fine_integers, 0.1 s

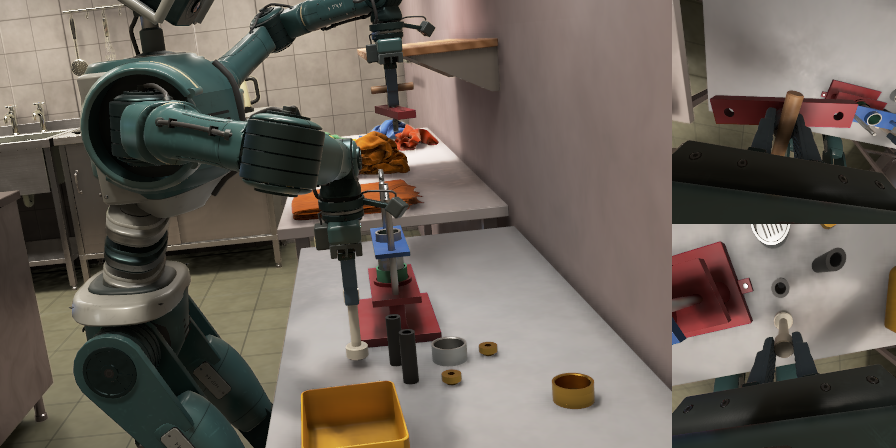R 310 -173 117, 0 0 -100, -1 -100 0, 22. L 433 295 369, -1 0 -100, -1 -100 0, 22. Base. Camera 320 -1335 496, -2 97 -22, 99 -1 -11
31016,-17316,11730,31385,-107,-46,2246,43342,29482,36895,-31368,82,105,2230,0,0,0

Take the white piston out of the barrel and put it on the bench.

31038,-17317,10908,31392,-106,-26,82,43302,29486,37067,-31366,81,95,0,-6,-18,0
